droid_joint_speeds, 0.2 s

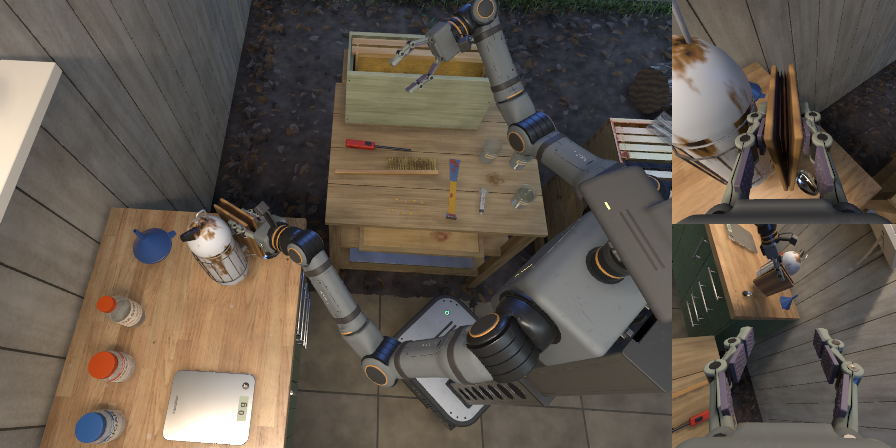R joints 62 14 64 82 -102 73, 646 -113 407, 11 93 -34, 65 19 73, 70. L joints 20 28 101 7 -59 13, 684 399 228, 87 25 -43, 21 -97 -15, 30. Torso joints 817. Camera 207 504 1207, 29 -26 -92, -66 -75 0

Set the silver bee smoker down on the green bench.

[0.00, 0.00, 0.00, 0.00, 0.00, 0.00, 0.34, 0.02, -0.03, -0.30, -1.10, -0.06, 1.00, 0.80, 0.000]
